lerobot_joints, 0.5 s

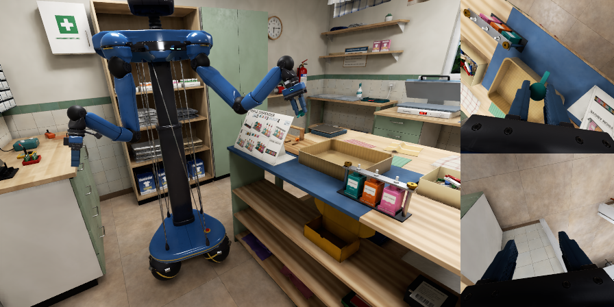R joints 46 -3 134 0 -112 34, 327 -472 180, 22 -23 -95, 96 20 18, 69. L joints 32 45 90 0 -113 92, 607 539 339, 32 20 -93, -77 -52 -38, 26. Torso joints 796. Base. Camera 1465 -129 555, -88 31 -36, 36 93 -5
{"right_j1.pos": 46.0, "right_j2.pos": -3.0, "right_j3.pos": 133.6, "right_j4.pos": -0.1, "right_j5.pos": -111.8, "right_j6.pos": 33.7, "right_grip.pos": 73, "left_j1.pos": 31.6, "left_j2.pos": 45.0, "left_j3.pos": 90.0, "left_j4.pos": 0.0, "left_j5.pos": -112.7, "left_j6.pos": 92.3, "left_grip.pos": 27, "t1.pos": 795.9, "forward.pos": 0.0, "left.pos": 0.0, "turn_left.pos": 0.0}

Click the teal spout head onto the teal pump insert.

{"right_j1.pos": 46.0, "right_j2.pos": -3.0, "right_j3.pos": 133.7, "right_j4.pos": -0.1, "right_j5.pos": -111.9, "right_j6.pos": 33.7, "right_grip.pos": 73, "left_j1.pos": 31.7, "left_j2.pos": 45.0, "left_j3.pos": 90.1, "left_j4.pos": 0.0, "left_j5.pos": -112.8, "left_j6.pos": 92.3, "left_grip.pos": 0, "t1.pos": 795.9, "forward.pos": 84.6, "left.pos": 40.5, "turn_left.pos": 0.3}
